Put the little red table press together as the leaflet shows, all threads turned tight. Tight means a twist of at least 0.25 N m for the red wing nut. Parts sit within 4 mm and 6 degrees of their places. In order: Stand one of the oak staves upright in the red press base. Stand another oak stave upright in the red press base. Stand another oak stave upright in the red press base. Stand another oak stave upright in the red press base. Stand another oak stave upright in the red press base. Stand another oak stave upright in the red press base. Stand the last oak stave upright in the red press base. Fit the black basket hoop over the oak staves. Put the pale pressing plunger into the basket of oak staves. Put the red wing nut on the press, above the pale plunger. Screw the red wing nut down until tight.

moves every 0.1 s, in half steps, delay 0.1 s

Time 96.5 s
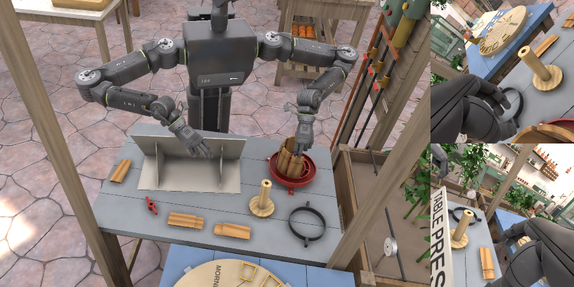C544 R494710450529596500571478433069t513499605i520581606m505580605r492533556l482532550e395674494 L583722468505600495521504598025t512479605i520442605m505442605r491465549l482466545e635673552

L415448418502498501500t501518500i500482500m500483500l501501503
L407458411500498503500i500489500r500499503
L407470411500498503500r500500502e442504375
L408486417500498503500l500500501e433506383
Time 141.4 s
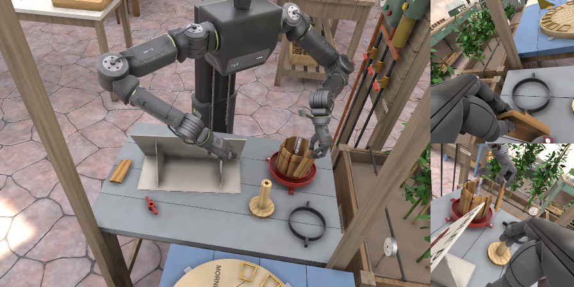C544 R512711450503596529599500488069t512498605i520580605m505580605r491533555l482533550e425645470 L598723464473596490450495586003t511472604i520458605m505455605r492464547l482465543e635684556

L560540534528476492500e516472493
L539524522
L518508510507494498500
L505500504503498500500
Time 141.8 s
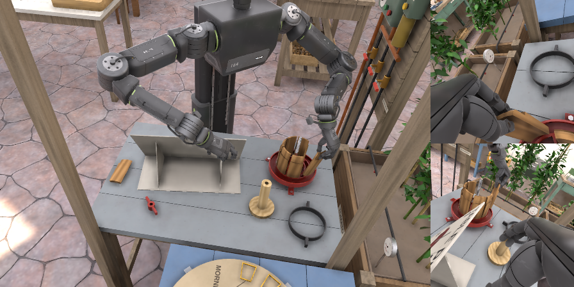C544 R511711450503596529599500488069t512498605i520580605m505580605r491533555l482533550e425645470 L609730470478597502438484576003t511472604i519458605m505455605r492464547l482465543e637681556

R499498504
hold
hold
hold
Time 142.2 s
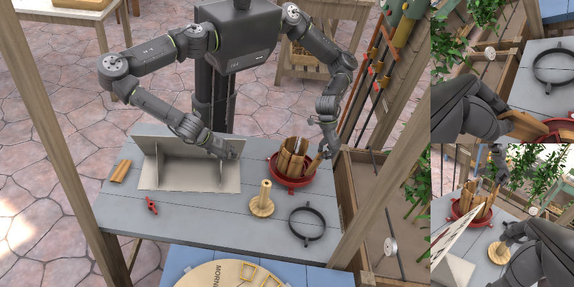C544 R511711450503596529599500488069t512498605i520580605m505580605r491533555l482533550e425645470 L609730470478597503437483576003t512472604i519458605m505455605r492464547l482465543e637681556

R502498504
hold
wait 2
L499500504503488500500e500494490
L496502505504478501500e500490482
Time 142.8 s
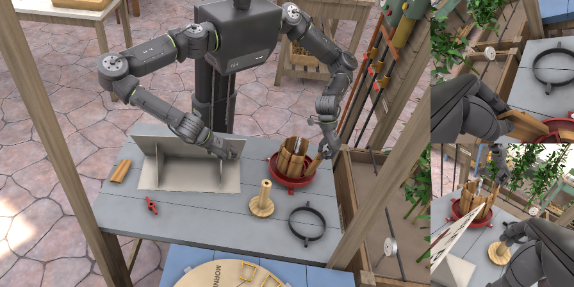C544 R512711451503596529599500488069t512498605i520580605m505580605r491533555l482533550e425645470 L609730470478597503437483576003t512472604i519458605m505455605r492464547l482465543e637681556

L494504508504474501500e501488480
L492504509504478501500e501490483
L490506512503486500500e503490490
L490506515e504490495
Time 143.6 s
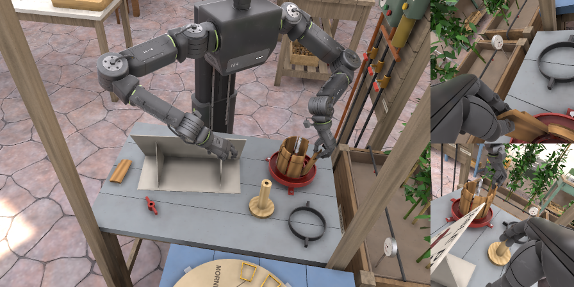C544 R512711451503596529599500488069t512498605i520580605m505580605r491533555l482533550e425645470 L607732473477597503426481565003t512472604i519458606m505455605r492464547l482465543e638677553

L499508504e505486494
L500508503e504488493
L504506501500496500500e504488493
L506502502500494500500e504488493
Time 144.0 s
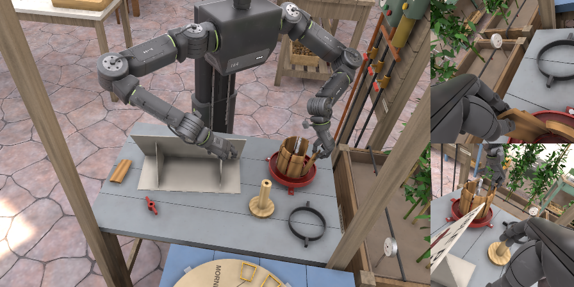C544 R512711450503596529599500488069t512498605i520580605m505580605r491533555l482533550e425645470 L606734474477597503426481565003t513472604i519457606m505455605r492464547l482465543e639675552

L504502508497490497500e504490495
L499502514494488495500e503494500
L492502516492490491500e501494496
L487502513493494487500e497494487
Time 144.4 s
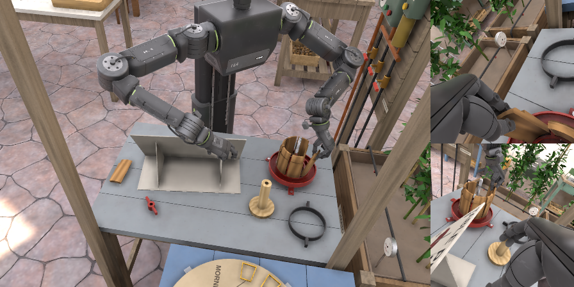C544 R512711450503596529599500488069t512498605i520580605m505580605r491533555l482533550e425645470 L606734474478598501423483561003t513472604i520457606m505455605r492464547l482465543e639674552

L482502509494500485500e498488477
L481502505496502486500t505479491e495482468
L474502500499502486500e494458444
L476502498503502484500e489432422
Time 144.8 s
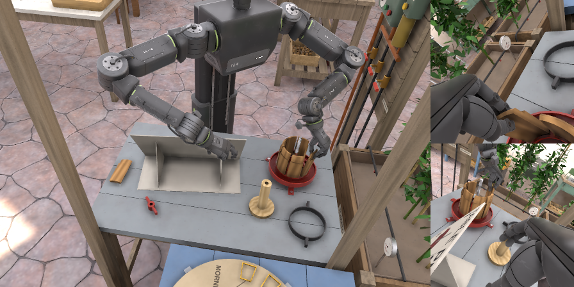C544 R512711451503596529599500488069t512498605i520580605m505580605r491533555l482533550e425645470 L604735476486599496421491560003t513471604i519457606m505455605r492464547l482465543e639672549

L477502497505502481500e479418405
L483500496505502481500e472416408
L490500500504500485500e475440433
L497498500e485468465
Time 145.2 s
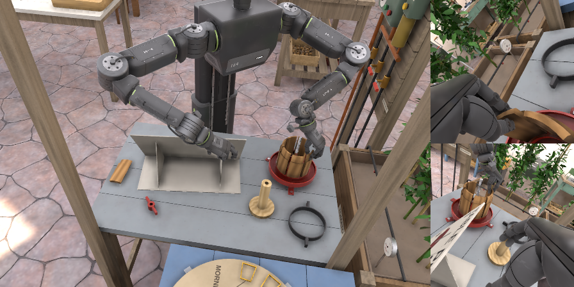C544 R512711450503596529599500488069t512498605i520580605m505580605r491533555l482533550e425644470 L600736475497600498421499561003t512471604i520457606m505455605r492464547l482465543e637660535

L500498503
hold
hold
hold
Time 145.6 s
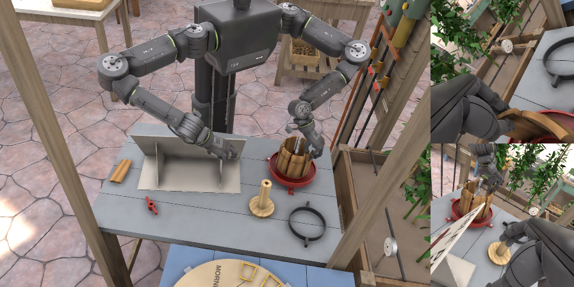C544 R512711451503596529599500488069t512498605i520580605m505580605r491533555l482533550e425645470 L600736475500600499421500561003t512471604i520457606m505455605r492464547l482465543e635656531

R500456503 L500502503500504500500
R500412503 L500504503499508502500t506478491i498510496m500506497e501490498
R500374503 L502508504499510502500e501484496
R502372504 L502506504499510502500t504483494i499506498m500504498e499484494
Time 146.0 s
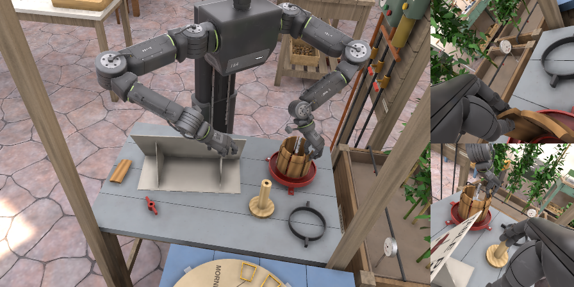C544 R512703450504596529599500488069t512498605i520580605m505580605r491533555l482533550e424644472 L600736475499600499422500563003t513471604i520457606m505455605r492464547l482465543e635656531

R502408504 L502504504499506502500t501494498i499502499m499501499
R500450503 L500500503t500501500i500499500m499500500
Lt500501500i499498501m500499500
L500492503t501501500i499497501m500498500
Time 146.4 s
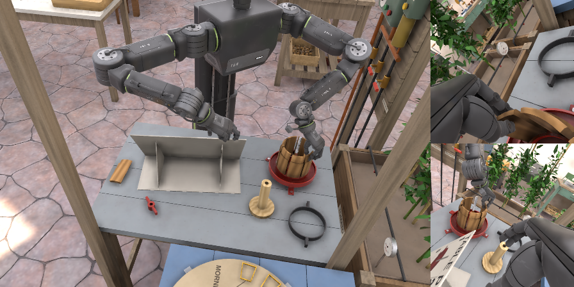C544 R512689451503596529599500488069t512498605i520580605m505580605r491533555l482533550e422642474 L600737475499600499425500566006t512474605i520457606m505454605r492464547l482465543e635654531

L502466501t501501499i500495501m500497500e506476502
L503432500t501504499i500493500m500494500r500501501l500500501e508442499
L504406498t500508500i499490499m500491500r500500503e505406491
L504392498t500506500i500488499r500501504l500501503e498384490
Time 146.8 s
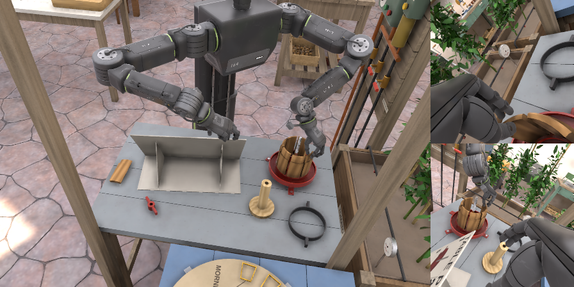C544 R511688450503596529599500488069t512498605i520580605m505580605r491533555l482533550e422642474 L600731474498600498425500566013t513476604i519452607m505449605r492464548l481465543e636651531

L504386498t500502500i500492499r500503504l501502505e493376496
L503380500t500499500r500502504e491378508
L502378501r500501504l500500503e487380516
L500382503i501500500l500500501e485388521
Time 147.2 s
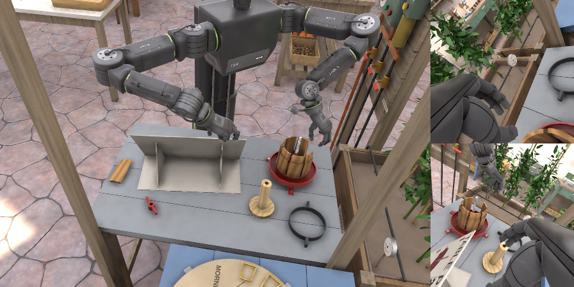C544 R511689450503596529599500488069t512498605i520580605m505580605r491533555l482533550e422642474 L601712474498600498425500566024t513480604i519443605m505443605r492466553l482467548e636631530

L500414503l500500501e486418517
Lt500499500r500500501l500500501
L500484503
Ll500500501
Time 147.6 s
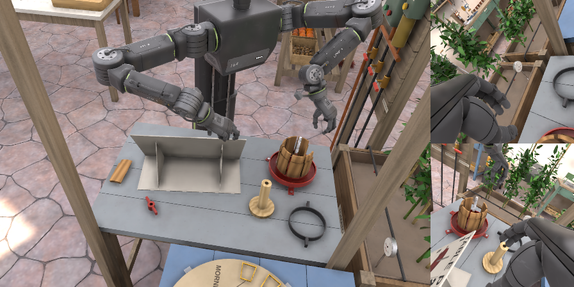C544 R511688451503596529599500488069t512498605i520580605m505580605r491533555l482533550e422642474 L601699474499600498424500566024t513479604i520443605m505443605r492466555l482467549e633616533

hold
hold
hold
B498501500
B491504501
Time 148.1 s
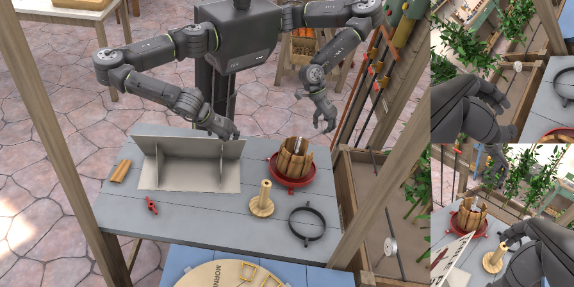C544 R511688450503596529599500488069t512498605i520580605m505580605r491533555l482533550e422642474 L601698474499600499424500566023t513478604i520443605m505443605r492466555l482467550e633616534

B480509501
B468514502
B459518502
B451521503
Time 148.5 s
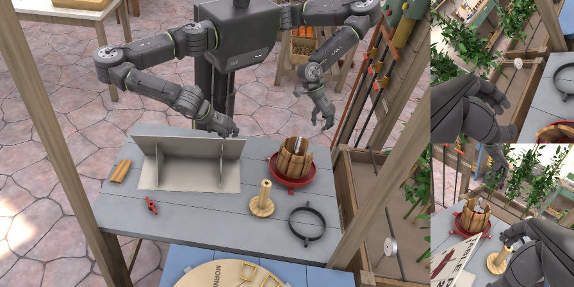C544 R511689455503595530599500488069t512498605i520580605m505580605r491533555l482533550e421642482 L601699478498600499424499565023t513478604i520443605m505443605r492466555l482467550e633616542

B444524503
B439526503
B436528503
B436528504
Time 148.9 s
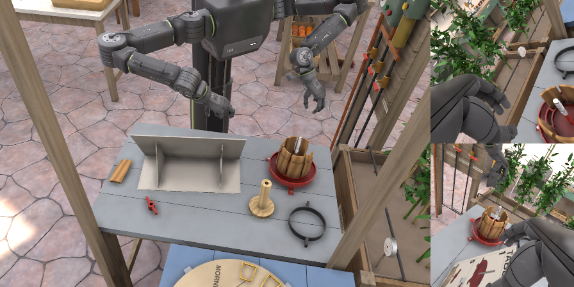C544 R508688478503596529599500489069t512498605i520580605m505580605r491533555l482533550e418642504 L598698503499600499424500565023t513478604i520443605m505443605r492466555l482467550e629616566

B437528504
B440526504
B444524503
B451521503
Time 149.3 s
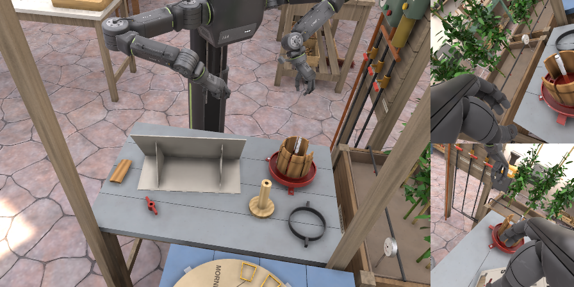C544 R505688510503596529600500490069t512498605i520580605m505580605r491533555l482533550e415642531 L594698535499600499423500564023t513478604i520443605m505443605r492466555l482467550e625616595

B460518502
B470513502
B480509501
hold
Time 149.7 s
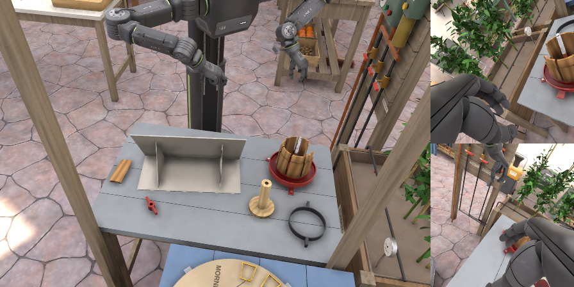C544 R502688529503596529600500491069t512498605i520580605m505580605r491533555l482533550e412642549 L591698555499600498423500563023t513478604i520443605m505443605r492466555l482467550e622616615

B496498500
B494491500
B488485501
B482479501
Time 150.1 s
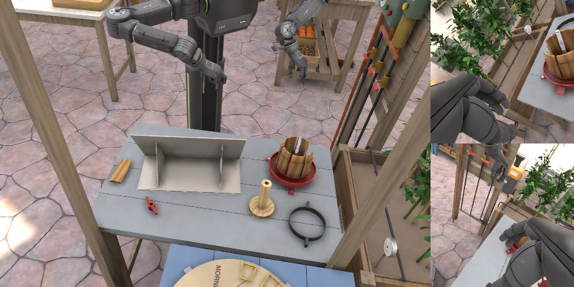C544 R502689530502596530600501491069t512498605i520580605m505580605r491533555l482533550e410642551 L590699556498600499423499563023t513478604i520443605m505443605r492466555l482467550e620616617

B477472502
B472466502
B468461503
B464456502
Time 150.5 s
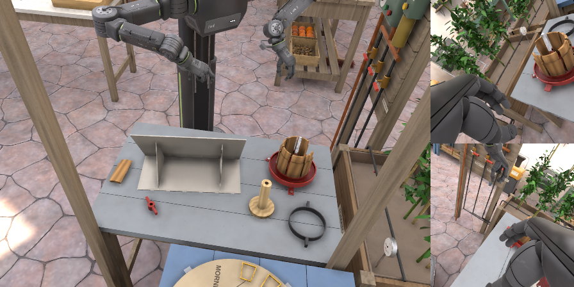C544 R488688533502596529600500492069t512498605i520580605m505580605r491533555l482533550e397642553 L576698559498600498422500563023t513478604i520443605m505443605r492466555l482467550e606616619

B461452503
B458448503
B455446503
B453443503
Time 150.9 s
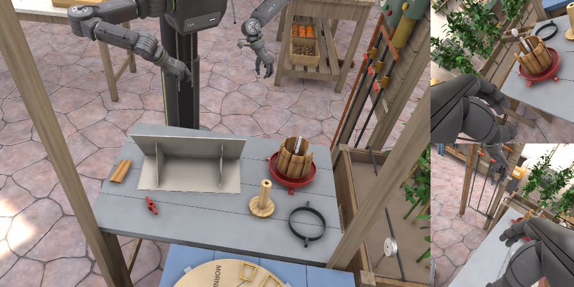C544 R464689534502596530600500493069t512498605i520580605m505580605r491533555l482533550e373642554 L552699561498600499422500562023t513478604i520443605m505443605r492466555l482467550e582616623

B452442503
B452441504
B453442503
B454443503
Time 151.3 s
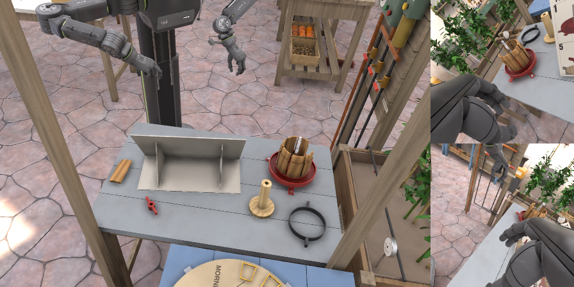C544 R434688537502596529600500493069t512498605i520580605m505580605r491533555l482533550e343642556 L522698565499600499421500562023t513478604i520443605m505443605r492466555l482467550e552616626

B455444503
B456447504
B459450503
B463454502
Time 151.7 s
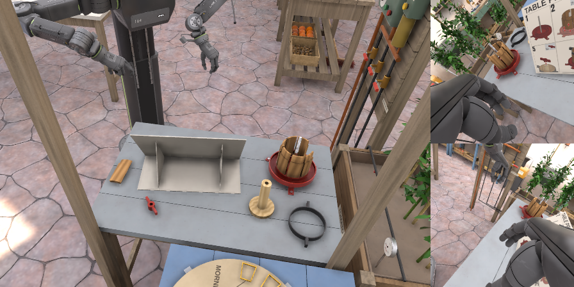C544 R409689539502596530600500494069t512498605i520580605m505580605r491533555l482533550e315642557 L497698568499600499421500561023t513478604i520443605m505443605r492466555l482467550e522616630

B467459502
B470464502
B475470502
B480475502
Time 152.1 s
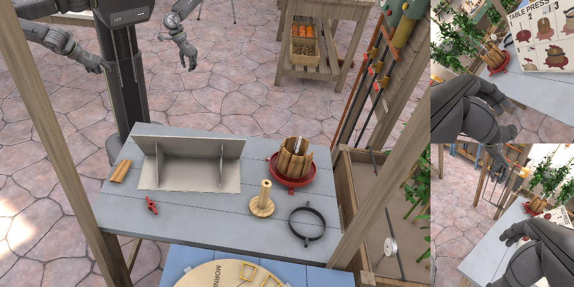C544 R386688540502596530600500495069t512498605i520580605m505580605r491533555l482533550e294642558 L474698570499600499420500560023t513478604i520443605m505443605r492466555l482467550e500616632

B486482501
B490489501
B496495500
B500494500
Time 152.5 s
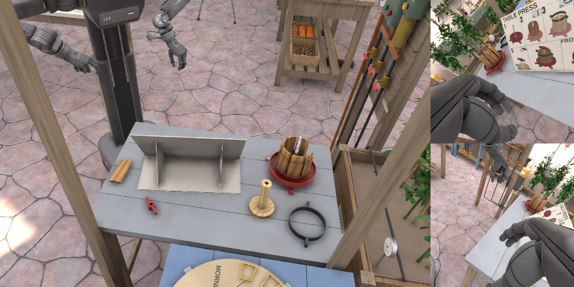C544 R374688541502596530600500495069t512498605i520580605m505580605r491533555l482533550e284642558 L461698571499600499420500560023t513478604i520443605m505443605r492466555l482467550e490616633

B504486501
B506474502
B509464502
B510455502
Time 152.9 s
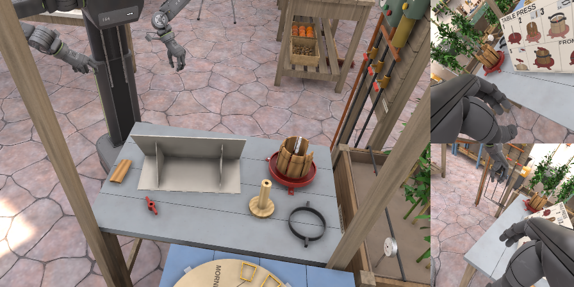C544 R372688538501596529600501496069t512498605i520580605m505580605r491533555l482533550e280642554 L460699568498600498420499560023t513478604i520443605m505443605r492466555l482467550e486616629

B512448503
B513442503
B514439503
B514438504
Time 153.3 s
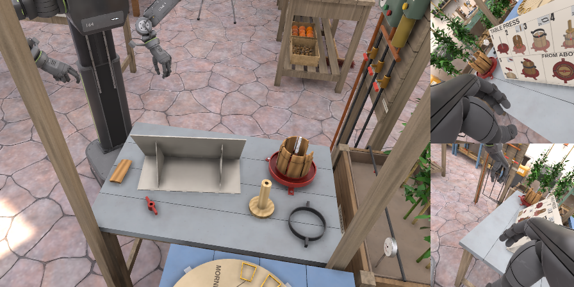C544 R360688524501596530600500496069t512498605i520580605m505580605r491533555l482533550e267642538 L447698555499600499419500559023t513478604i520443605m505443605r492466555l482467550e473616614

B515439504
B514441503
B513446503
B511453503
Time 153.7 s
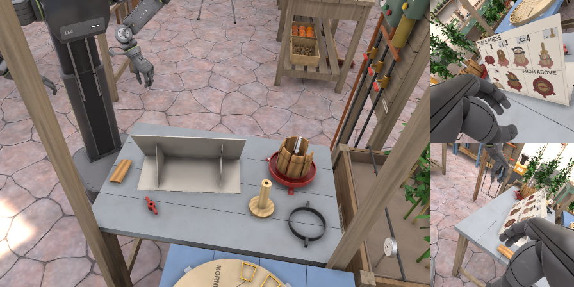C544 R342689502501596530600500497069t512498605i520580605m505580605r491533555l482533550e251642517 L429698533499600499419500558023t513478604i520443605m505443605r492466555l482467550e456616596

B509461502
B506470501
B504481501
hold
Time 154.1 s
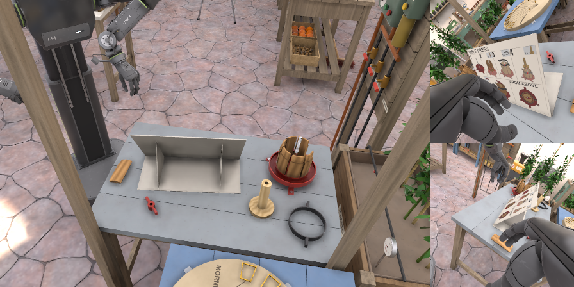C544 R332689488501595530600500498069t512498605i520580605m505580605r491533555l482533550e240642503 L419698520499600499418500558023t513478604i520443605m505443605r492466555l482467550e445616584

hold
hold
hold
hold
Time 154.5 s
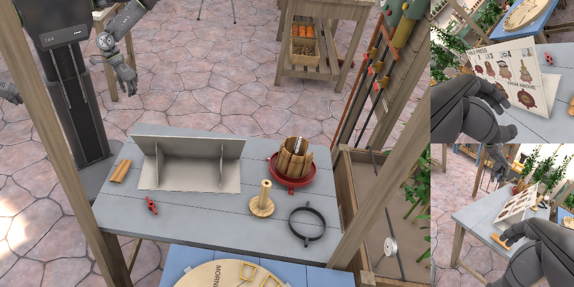C544 R331688488500596529600500498069t512498605i520580605m505580605r491533555l482533550e239642502 L418698520499600498418500558023t513478604i520443605m505443605r492466555l482467550e444616582

hold
R499502502 L499502502
R502508504e503510497 L502510504e500512500
R503520505e503524497 L503522505e500524500
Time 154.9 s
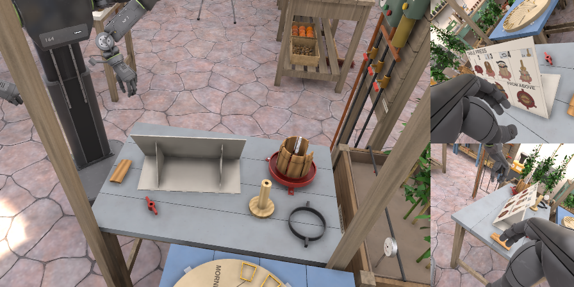C544 R331689487501595530600500498069t512498605i520580605m505580605r491533555l482533550e239642502 L417698519499600499418500558023t513478604i520443605m505443605r492466555l482467550e444616582

R502536504e501540498 L502536504e500540500
R500550503e501550498 L500550503e500552497
R499562502e501554498 L499562502e501562496
R499564502e503554497 L500564503e501562496
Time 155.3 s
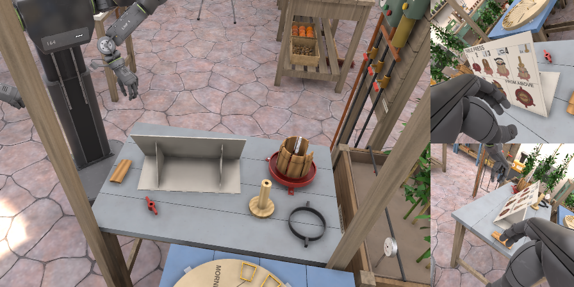C544 R331694487500596530600500498069t512498605i520580605m505580605r491533555l482533550e239647502 L418704520499600499418500558023t513478604i520443605m505443605r492466555l482467550e444621582

R500558503e503554497 L500560503e500558497
R502554504e501554498 L500554503e500554500
R502552504e501554498 L500552503e500554500
R499550504e501554498 L500550503e500554500
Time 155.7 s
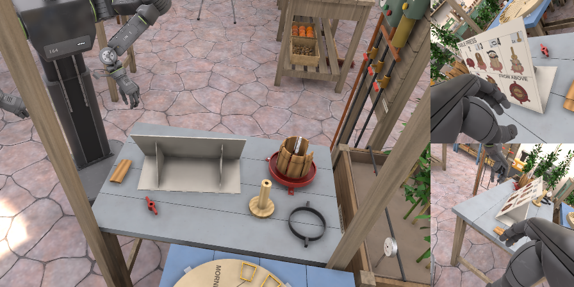C544 R331704487501596530600500498069t512498605i520580605m505580605r491533555l482533550e239656502 L418714519499600499418500558023t513478604i520443605m505443605r492466555l482467550e444631581

R500550503e501554498 L500550503e500554500
R500550503e501554498 L500552503e500554500
R500552503e501554498 L500552503e500554500
R500552503e501554498 L500552503e500554500
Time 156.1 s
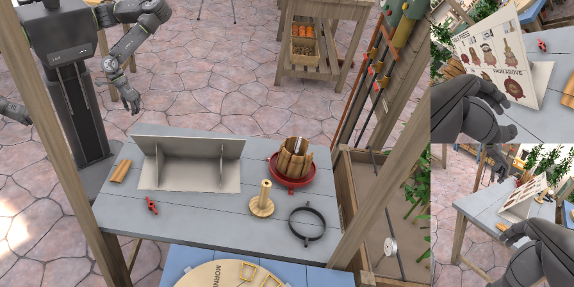C544 R331713487501596530600500498069t512498605i520580605m505580605r491533555l482533550e239665502 L418723519499600499418500558023t513478604i520443605m505443605r492466555l482467550e444640581

R500554503e501554498 L500554503e500556500
R500552503e501554498 L500552503e500554500
R500552503e501554498 L500554503e500556500
R500550503e501554498 L500552503e500554500
